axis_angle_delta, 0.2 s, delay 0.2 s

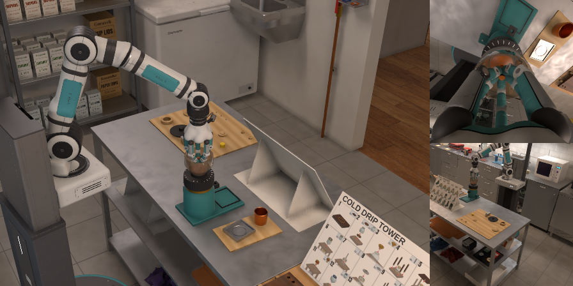R 443 -248 1027, 0 0 -100, -57 -82 0, 8, tips 0 -11 148, 12 -4 147, 8 10 147, -7 10 147, -11 -4 147. Base. Camera -558 -1546 2146, 54 65 -54, 77 -63 1

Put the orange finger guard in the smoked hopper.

position: 0.0 -0.1 -0.1; rotation: -0.99 0.01 0.16 0.1; gripper: 1.7; thumb: 0.0 -0.6 -0.1; index: 0.6 -0.2 -0.1; middle: 0.4 0.5 -0.1; ring: -0.4 0.5 -0.1; little: -0.5 -0.2 0.0
base: 0.0 0.0 0.0
